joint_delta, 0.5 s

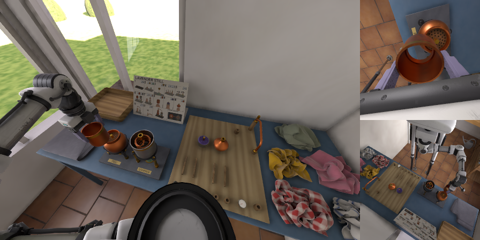R joints -102 100 81 101 -101 -97 103, 560 384 282, 0 0 -100, 97 -25 0, 83. Torso joints 670. Base. Camera 249 2 701, 68 2 -74, 3 -100 0

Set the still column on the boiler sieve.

R499500503503501504499490 T499 B500500500
